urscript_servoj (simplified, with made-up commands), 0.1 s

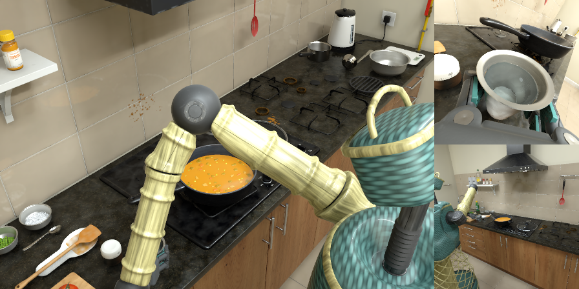R joints 123 -1 33 112 -86 -92 -14, 665 -144 69, 24 -87 -43, -96 -27 0, 70. Torso joints 629. Base. Camera 162 608 1098, 29 -76 -58, -94 -35 -1
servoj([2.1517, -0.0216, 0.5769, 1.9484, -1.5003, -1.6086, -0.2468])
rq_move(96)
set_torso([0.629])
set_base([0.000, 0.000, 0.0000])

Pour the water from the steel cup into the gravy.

servoj([2.2296, 0.0195, 0.5876, 1.9918, -1.4888, -1.6181, -0.2899])
rq_move(118)
set_base([0.000, 0.000, 0.0001])
